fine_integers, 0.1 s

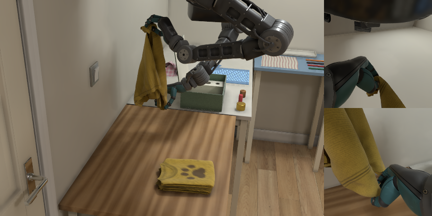R 188 8 154, 33 62 -71, 88 -47 0, 34, tips 15 21 124, 21 70 126, 4 68 125, -12 68 122. L 230 48 529, 83 -53 -18, -15 10 -98, 0, tips 10 -46 120, 17 -59 125, 3 -61 125, -12 -55 122. Base. Camera -72 1683 965, 14 -89 -44, -99 -16 2
18814,780,15448,-22211,-13354,-9189,3353,1510,2070,12444,2064,7023,12565,430,6823,12528,-1209,6826,12162,23011,4782,52946,-9808,17803,-14837,0,992,-4617,12032,1661,-5891,12459,314,-6127,12532,-1227,-5496,12203,0,0,0

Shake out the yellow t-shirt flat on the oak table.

18804,753,15473,-22211,-13354,-9189,2448,1510,2570,12444,2064,6420,12565,430,6323,12528,-1209,6326,12162,23012,4783,52959,-9811,17798,-14843,0,2009,-7196,10587,1946,-3817,11542,415,-5053,12042,-1224,-5496,12190,0,0,0
